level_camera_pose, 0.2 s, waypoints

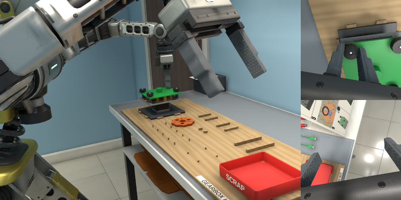R 108 89 403, 41 83 -38, -68 0 -73, 110. L 47 272 1195, 0 100 0, 1 0 -100, 23. Base. Camera 378, -2 27 96, 100 8 0
R527522351541583462432500427110 L512568549500600500501500400023 B500500500

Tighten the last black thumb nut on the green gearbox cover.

R527522351540583462432500427110 L512568549500600500418501443014
